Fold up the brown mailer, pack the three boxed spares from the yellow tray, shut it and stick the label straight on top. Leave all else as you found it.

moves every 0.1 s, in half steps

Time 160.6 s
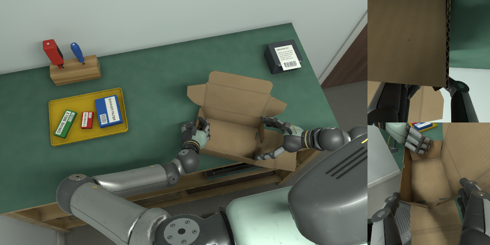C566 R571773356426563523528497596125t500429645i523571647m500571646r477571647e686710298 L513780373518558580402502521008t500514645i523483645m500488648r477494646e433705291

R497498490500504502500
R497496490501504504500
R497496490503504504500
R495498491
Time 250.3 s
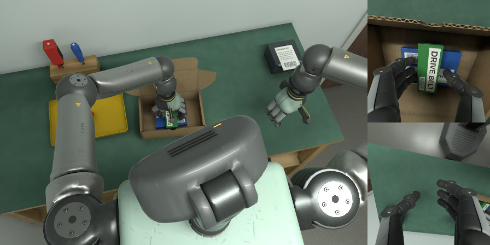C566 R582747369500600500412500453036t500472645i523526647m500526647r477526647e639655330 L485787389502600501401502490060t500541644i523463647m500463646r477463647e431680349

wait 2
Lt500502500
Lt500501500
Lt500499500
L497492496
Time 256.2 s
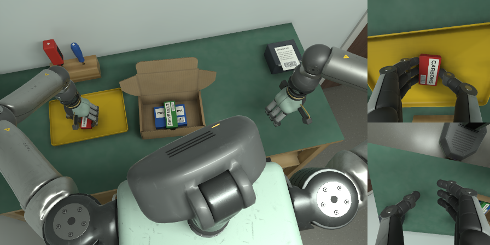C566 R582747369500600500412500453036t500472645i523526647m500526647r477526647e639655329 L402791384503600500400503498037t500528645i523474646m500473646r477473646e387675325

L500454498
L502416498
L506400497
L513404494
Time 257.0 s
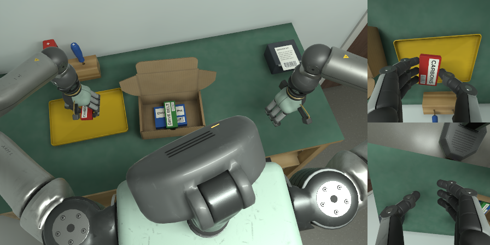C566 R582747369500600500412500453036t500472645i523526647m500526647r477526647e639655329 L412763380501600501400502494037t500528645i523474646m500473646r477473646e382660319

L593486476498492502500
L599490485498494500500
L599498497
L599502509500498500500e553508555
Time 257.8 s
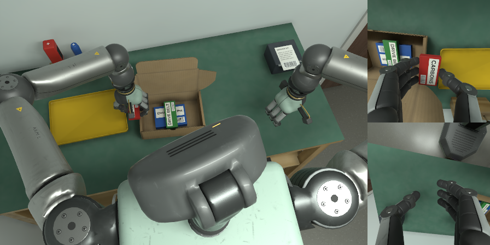C566 R582747369500600500412500453036t500472645i523526647m500526647r477526647e639655329 L455763382501600500401501489037t500528645i523474646m500473646r477473646e402663339

L598504521
L596504522502500498500
L598506519499500496500e585512538
L592504516e584506532
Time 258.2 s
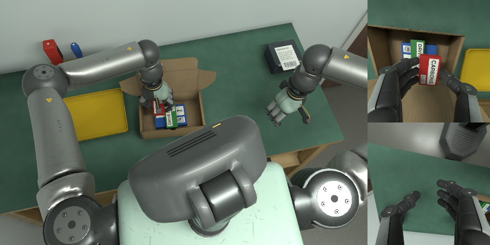C566 R582747369500600500412500453036t500472645i523526647m500526647r477526647e640655329 L477765387502600500401502489037t500528645i523474646m500473646r477473646e420666347

L554500510
L516498502
hold
hold
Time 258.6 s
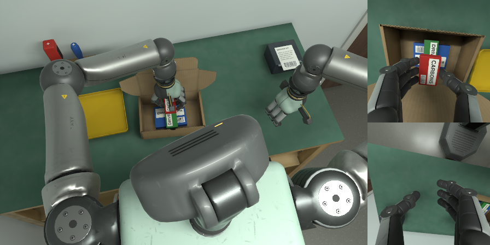C566 R582747369500600500412500453036t500472645i523526647m500526647r477526647e639655330 L485765389503600500401503489037t500528645i523474646m500473646r477473646e426666349

hold
hold
L500534498
L497568496
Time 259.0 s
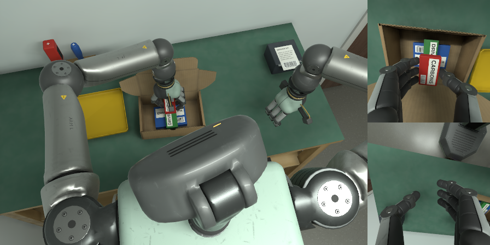C566 R582747369500600500412500453036t500472645i523526647m500526647r477526647e639655329 L485768389503600500401503489037t500528645i523474646m500473646r477473646e427668349

L497572494
L498554498
L497542496
L497530496t500493498i500504499m500504499r500504499
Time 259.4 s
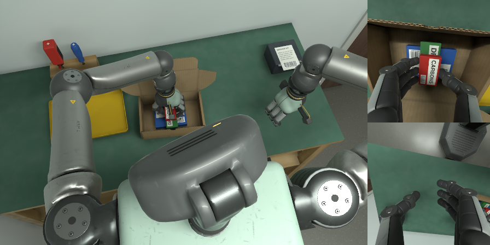C566 R582747369500600500412500453036t500472645i523526647m500526647r477526647e639655329 L484781389503600500401503489037t500528645i523474646m500473646r477473646e429676349

L499516496t500498500i500501500m500501500r500501500
Lt500501500i500499500m500499500r500499500
hold
Lt500501500i500499500m500499500r500499500
Li500499500m500499500r500499500
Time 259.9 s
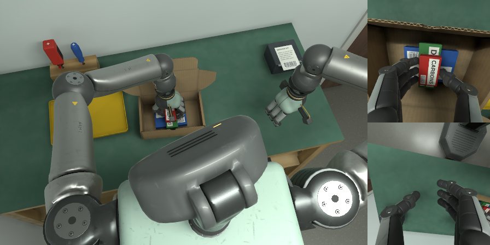C566 R582747369500600500412500453036t500472645i523526647m500526647r477526647e639655329 L485783389503600500401503489041t500530645i523472647m500472646r477472646e430677349

Lt500503500i500497500m500497500r500497500
Lt500507500i500493500m500493500r500493500
Lr500494500
hold
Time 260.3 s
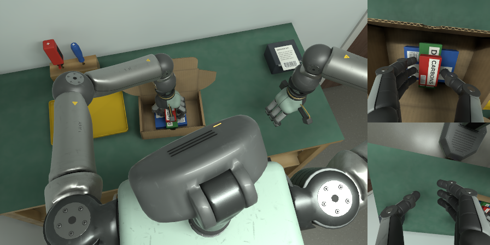C566 R582747369500600500412500453036t500472645i523526647m500526647r477526647e639655329 L485783389503600500401503489052t500536645i523466647m500466646r477466646e430677349

Lt500502500
hold
Li500499500
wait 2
L498454498
L496410499500502500500t500498500i500502500m500502500r500501500e484446504
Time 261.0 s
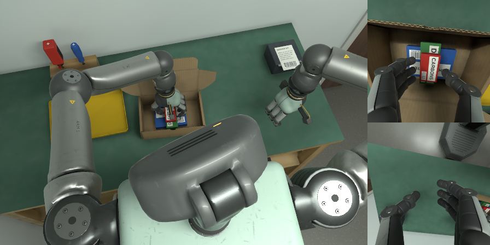C566 R582747369500600500412500453036t500472645i523526647m500526647r477526647e639655329 L485777389503600500401503489053t500537645i523465647m500465646r477465646e429675349

L487404496500508500500t500495500i500505500m500505500r500505500e475436498
L478420489500516498500
L466436487499524496500t500495500i500505500m500505500r500505500
R494498501500498500500 L453452485499532496500t500495500i500505500m500505500r500505500
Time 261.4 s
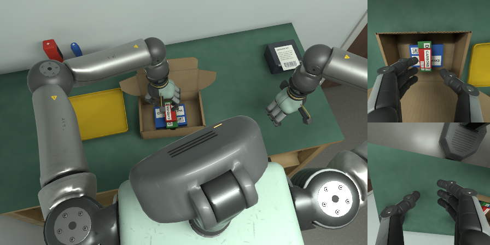C566 R582747369500600500412500453036t500472645i523526647m500526647r477526647e639655329 L479761387505600500400505504044t500532645i523470647m500470646r477470646e421664348

R476492512502486502500 L447460486499536494500t500498500i500501500m500501500r500501500
R457486523503472506500 L447464484497536494500t500496500i500502500m500502500r500502500
R450484530503466508500 L445464484497536496500t500499500
R448484532505464507500 L447462484499536496500t500498500m500501500r500501500
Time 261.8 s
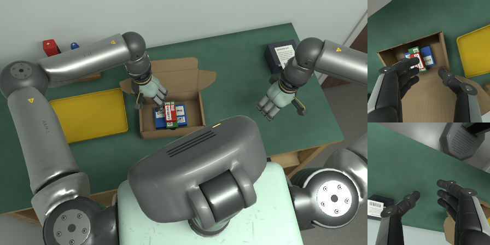C566 R573744375495600502423497436036t500472645i523526647m500526647r477526647e636654334 L467753384508600496405508530038t500529645i523473647m500473646r477473646e409657343

R450484530505464507500e474482530 L449462484499536494500t500495499i500503500m500503500r500503500
R450484530505464507500 L447462484499536494500t500499500i500501500m500500501r500500501
R450484530505466507500 L451466485501536496500t500496499i500502500m500502500r500502500e470472476
R450484530505466507500 L454466491501536496500t500501500i500499500m500501500r500501500e474470478
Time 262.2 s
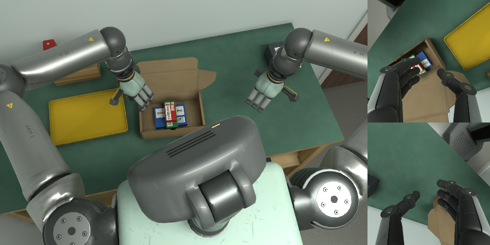C566 R562741382489599503444496417036t500472645i523526647m500526647r477526647e630651341 L457745381510599494418512556034t500526644i523474647m500474647r477474647e400651336

R450484530505466507500 L457470498503534495500i500499500m500501500r500501500
R450486530505466507500 L462474506507534493500i500499500
R452486530503466508500 L468480513511534492500m500499500
R450484530503466510500 L470482517513534494500
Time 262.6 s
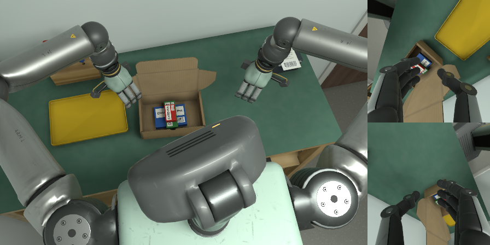C566 R551738389483599502467496406036t500472645i523526647m500526647r477526647e623649347 L449740383514599496436512576035t500527644i523474647m500474647r477474647e394647331

R450484530505466509500 L473482520515532494500
R450484532505466507500 L473482522515532492500
R450484532505466507500 L473484522515534492500
R450486532505466507500 L473484520515534494500
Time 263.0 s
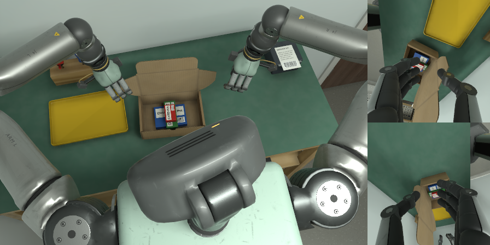C566 R540735397477597500493498400036t500472645i523526647m500526647r477526647e615647353 L443737388520598503458506590036t500527644i523474647m500474647r477474647e390646327

R449492538505470505500 L473484522515532494500
R448496546503478506500 L478486528513530492500
R444506559503488504500e423498538 L491498548509520495500e524496523
R445512565502494502500 L506508564506510497500
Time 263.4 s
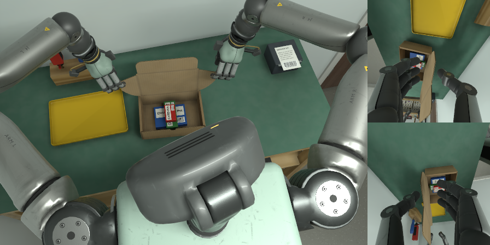C566 R530735407474597498507500400036t500472645i523526647m500526647r477526647e602647360 L440735395525597506474501597036t500527644i523474647m500474647r477474647e390645326

R466510544 L509506547502506500500
hold
L503496495
hold
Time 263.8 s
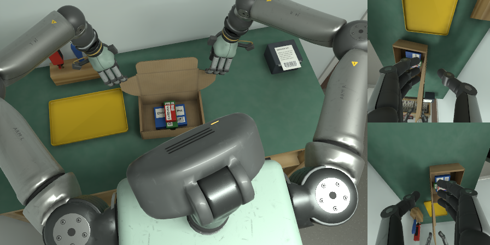C566 R525737413474597498509500400036t500472645i523526647m500526647r477526647e595647363 L441736402525597506477500597036t500527644i523474647m500474647r477474647e394645330

hold
hold
R498502502
R498502502 L502502500
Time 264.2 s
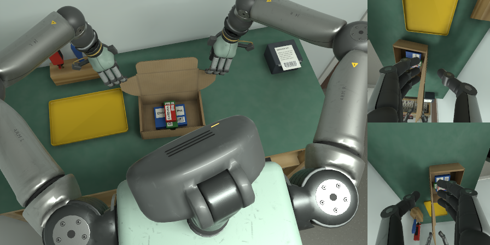C566 R525737413474597498508500400036t500472645i523526647m500526647r477526647e595647363 L441736402525597506477500597036t500527644i523474647m500474647r477474647e394645330

R500500500
hold
hold
hold
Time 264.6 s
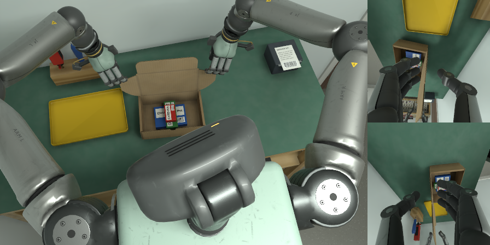C566 R525737413474597498508500400036t500472645i523526647m500526647r477526647e595647363 L441736401525597506477500597036t500527644i523474647m500474647r477474647e394645330

R509508493500504500500 L506524499500498500500
R515520490500506500500 L512548498
R509534491500504500500 L516558498500498500500
R495542495 L516552498
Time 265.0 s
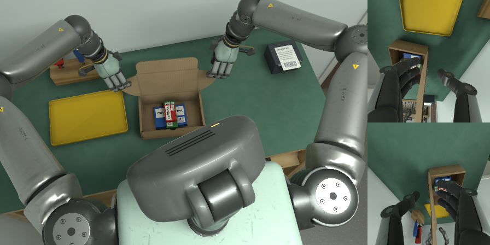C566 R527741412474597499506500400036t500472645i523526647m500526647r477526647e597650362 L443745402525597506476500597036t500527644i523474647m500474647r477474647e395650332

R487546496 L510534497
R487540496
R493524495
hold
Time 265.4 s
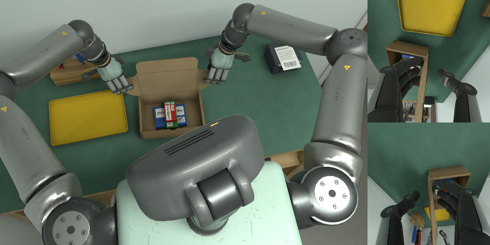C566 R524750412474597499506500400036t500472645i523526647m500526647r477526647e595655364 L444749402525597506476500597036t500527644i523474647m500474647r477474647e395652333

R501498496
Rt500502500i500498500m500498500r500497500 Lt500499501i500502500m500502500r500502500
R500498498t500505500i500495500m500495500r500494500 Lt500496501i500505500m500505500r500506500
Rm500495500 Lm500505500
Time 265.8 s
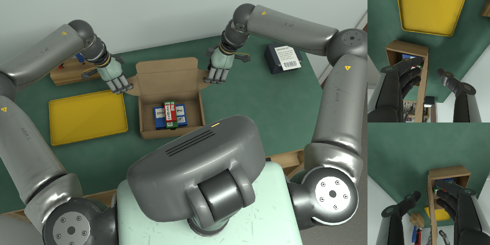C566 R524750411474597499506500400030t500475645i523523647m500523647r477522647e595655364 L444749402525597506476500597031t500526645i523476647m500476647r477478647e395652333

Rt500505500i500495500m500495500r500494500 Lt500495500i500505500m500505500r500506500
Rt500505500i500495500m500495500r500494500 Lt500494500i500505500m500505500r500506500
Rt500505500i500495500m500495500r500494500 Lt500494500i500505500m500505500r500506500
Rt500505500i500495500m500495500r500494500 Lt500494500i500505500m500505500r500506500
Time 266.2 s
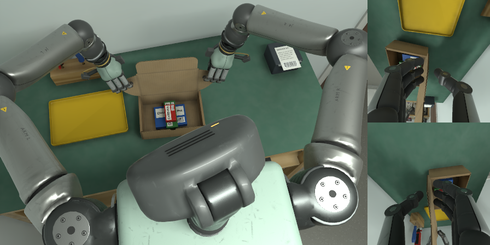C566 R524750411474597499506500400019t500480645i523517647m500517647r477516647e595655364 L444749402525597506476500597020t500520645i523482647m500482647r477484647e395652333

Rt500505500i500495500m500495500r500494500 Lt500494500i500505500m500506500r500506500
Rt500505500i500495500m500495500r500494500 Lt500494500i500505500m500506500r500506500
Rt500505500i500495500m500495500r500494499 Lt500494500i500505500m500506500r500506500
Rt500505500i500495500m500495500r500494499 Lt500494500i500505500m500506500r500501500
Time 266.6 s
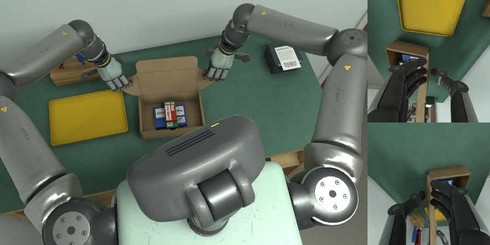C566 R524750411474597499506500400008t500486645i523511647m500512647r477509647e595655364 L444749402525597506476500597006t500513645i523488647m500489647r477490647e395652333

Rt500505500i500495500m500494500r500495500 Lt500494500i500505500m500506500r500500499
Rt500505500i500495500m500494500r500496500 Lt500494500i500505500m500506500
Rt500499500i500495500m500495500r500500499 Lt500495500i500505500m500501500
Rt500504498i500498499m500498499r500497498 Lt500497498i500501499m500503498r500502499
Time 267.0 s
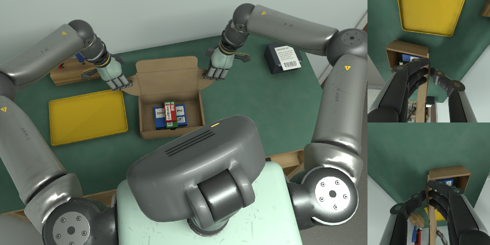C566 R524750411474597499506500400001t500487645i523506647m500506647r477507647e595655364 L444749402525597506476500597000t500509646i523493647m500491648r477490646e395652333

Rt500510495i500497497m500496497r500494497 Lt500492496i500503498m500506497r500505499
Rt500515493i500495497m500495497r500492497 Lt500487493i500505497m500510496r500507498
Rm500495497 Lt500485492i500506497m500511495r500508497
R502498498i500494498m500494497r500492497
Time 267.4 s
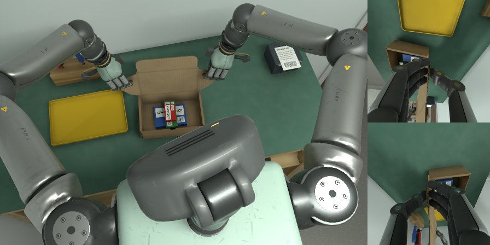C566 R524750411474597499506500400000t500490644i523506646m500506646r477506646e595655364 L444749402525597506476500597000t500508645i523494645m500492647r477492646e395652333

hold
Li500504499
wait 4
R501496496 L501496496
L501494496
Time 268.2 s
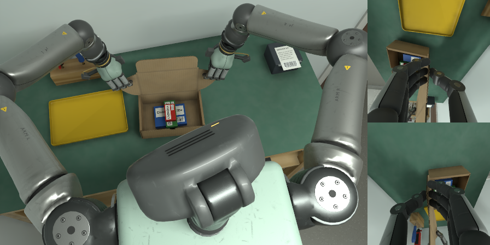C566 R524750411474597499506500400000t500490644i523506646m500506646r477505646e595655364 L444749401525597506476500597000t500508645i523494646m500492647r477492646e395652333

hold
R502498498
hold
R501498496500504500500 L499498496500498500500
R500498490496516501500 L501498492496490499500
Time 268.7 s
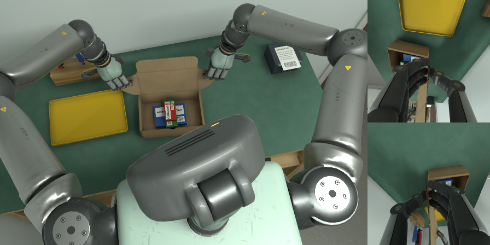C566 R524750411474597499503500400000t500490644i523506646m500506646r477506646e595655364 L444749401525597506474501597000t500508645i523494646m500492647r477492646e395652333

R502498484490528502500 L502498488491480497500
R501498482488534502500 L504498487491476497500
R501500482490536500500 L504498487491474495500
R497500482490536502500i500496498r500490496 L506498485491470495500
